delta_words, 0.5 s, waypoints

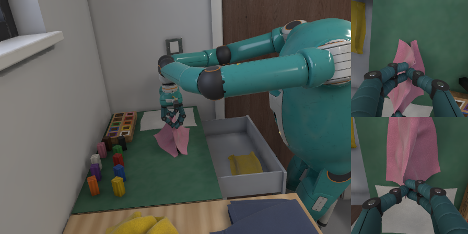R -67 518 1198, 0 100 1, -99 0 -11, 0, tips 0 -10 143, 12 0 145, -12 1 144. L -56 496 1032, -1 100 0, -97 -1 -23, 0, tips 0 2 144, 12 -10 144, -12 -10 146. Base. Camera 1415, -4 41 91, 100 10 0

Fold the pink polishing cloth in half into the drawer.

R left 14 up 32 away 3 ccw 5t500513494i500487493m500492496 L right 4 up 20 away 2 ccw 1t500486493i500507498m500512495
